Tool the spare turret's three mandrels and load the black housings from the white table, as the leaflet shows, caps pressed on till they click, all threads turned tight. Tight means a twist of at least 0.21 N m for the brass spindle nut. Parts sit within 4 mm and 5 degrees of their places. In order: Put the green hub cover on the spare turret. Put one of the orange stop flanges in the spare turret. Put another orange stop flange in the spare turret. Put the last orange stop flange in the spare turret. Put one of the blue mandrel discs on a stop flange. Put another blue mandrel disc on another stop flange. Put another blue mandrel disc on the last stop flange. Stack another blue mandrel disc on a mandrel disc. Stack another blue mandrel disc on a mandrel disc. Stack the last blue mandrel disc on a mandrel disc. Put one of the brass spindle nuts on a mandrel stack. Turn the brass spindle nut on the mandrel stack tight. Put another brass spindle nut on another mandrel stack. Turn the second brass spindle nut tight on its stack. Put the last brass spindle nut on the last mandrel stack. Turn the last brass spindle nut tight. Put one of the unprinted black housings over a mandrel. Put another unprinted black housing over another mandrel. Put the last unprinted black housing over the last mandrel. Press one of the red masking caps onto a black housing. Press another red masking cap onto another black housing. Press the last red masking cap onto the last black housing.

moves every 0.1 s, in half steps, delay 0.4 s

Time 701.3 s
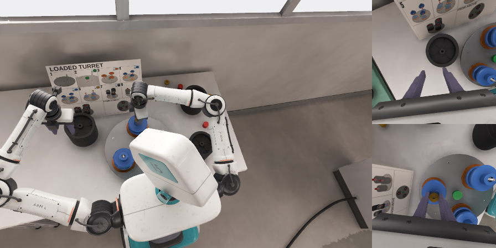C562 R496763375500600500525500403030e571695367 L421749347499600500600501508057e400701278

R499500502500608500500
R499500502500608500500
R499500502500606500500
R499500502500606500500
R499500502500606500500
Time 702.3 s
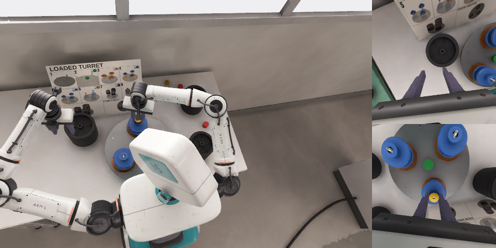C562 R496763375500600500402500518030e569685362 L421749347499600500600501509057e400701278

R501500503501600498512
R501500503501562498500
R501500503500522500500
hold
hold
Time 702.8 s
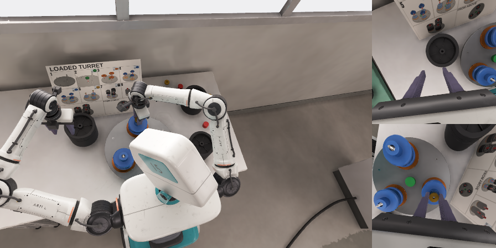C562 R496763375500600500463500593030e567678356 L421749347499600500600500508057e400701278

hold
hold
hold
R501500498500454500500
R501500498500410500500
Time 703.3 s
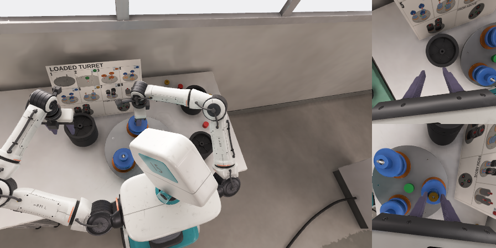C562 R496763376500600500481500598042e566676355 L421749348499600500600501508057e400701278

R500500500500396500500
R500500500500394500500
R500500500500394500500
R500500500500394500500e504518512
R499500502500394500500
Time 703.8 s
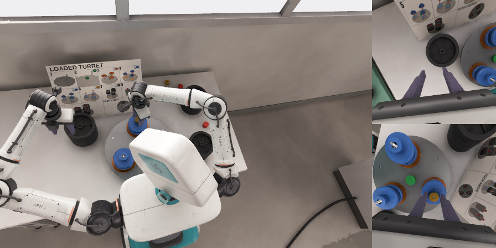C562 R496763375500600500441500581042e567679357 L421749347499600500600501508057e400701278

R500500500500394500500
R500500500500394500500
R500500500500394500500
R500500500500394500500
R500502500500392500500
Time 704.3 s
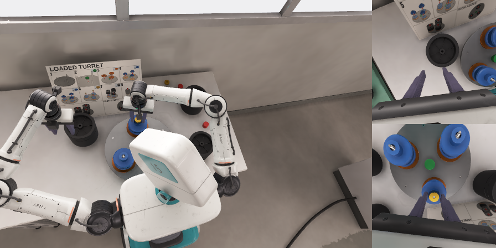C562 R496763376500600500400500494042e569685361 L421749347500600500600500509057e400701278

R500502500500392500500e504514508
R500500500499394502500
R500500500500394500500
R500500500500394500500
R498500499500394500500
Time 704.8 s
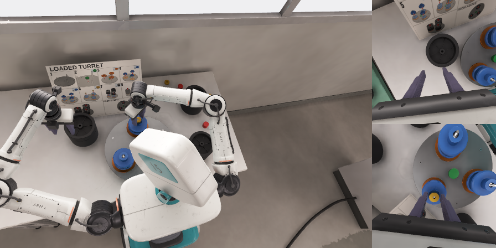C562 R496763376500600500452500412042e570691365 L421749347499600500600500508057e400701278

R500500500500394500500
R500500500500394500500
R500500500500394500500
R500500500500394500500e499512504
R500500500500394500500
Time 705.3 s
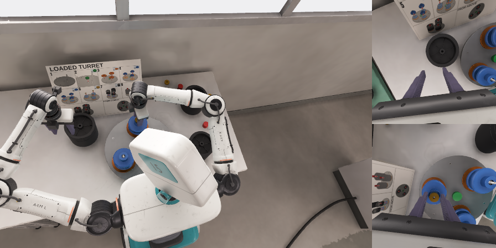C562 R496763376500600500548500413042e571696367 L421749347499600500600501508057e400701278

R502500501500394500500
R500500500500394500500
R500502500501394498500
R500500500501400498500
R500500500500438500500e500500500
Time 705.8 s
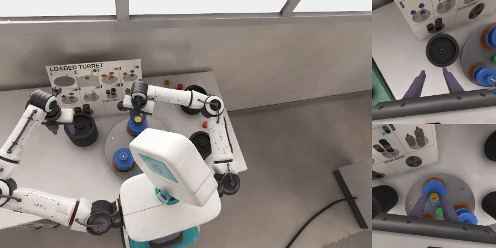C562 R496763376500600500600501494042e571700368 L421749347500600500600500509057e400701278

R500500500500478500500
hold
R500500500500500500477
R500500500
hold
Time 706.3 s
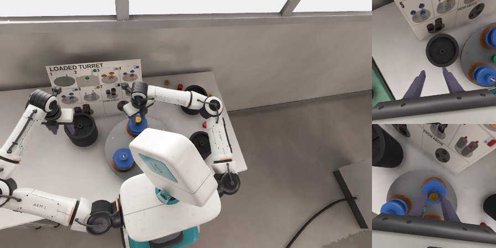C562 R496763376500600500575500566042e571703369 L421749348499600500600500508057e400701278

hold
hold
hold
hold
hold
R502500501500544500500
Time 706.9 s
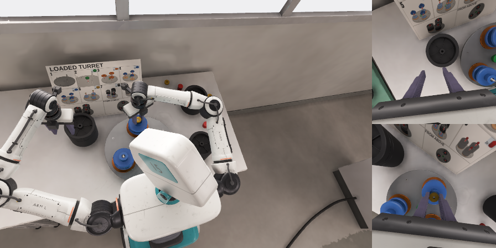C562 R496763375500600500575500566030e571702369 L421749347499600500600500508057e400701278

R502500501500590500500
R502500501500606500500
R502500501500606500500
R500500500500606500500
R500500500500604500500e498482495
R500500500500604500500
R500500500500606500500
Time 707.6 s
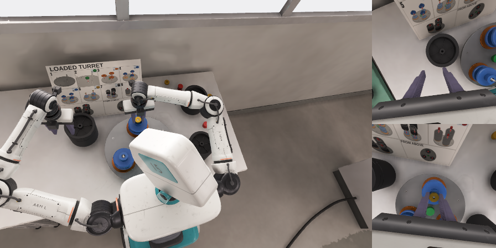C562 R496763376500600500598500520030e571701369 L421749347499600500600500508057e400701278

R500500500500606500500
R500500500500604500500
R499500502500604500500e496480492
R499500502500606500500
R499500502500606500500
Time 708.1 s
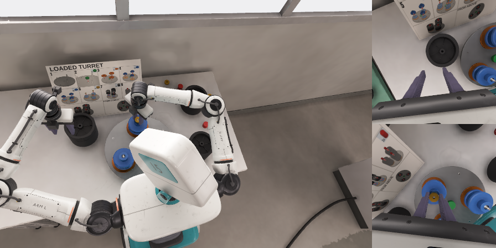C562 R496763375500600500570500428030e571697368 L421749347499600500600501508057e400701278

R499500502500606500500
R499500502500606500500
R499500502500604500500
R499500502500604500500e496478488
R499500502500606500500
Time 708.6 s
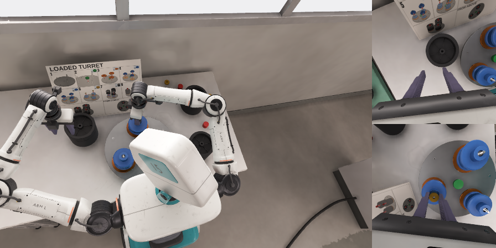C562 R496763375500600500478500402030e571693366 L421749347499600500600501508057e400700278

R499500502500606500500
R499500502500606500500
R499500502500606500500
R501500503500598500500e494474483
R501500503500562500500
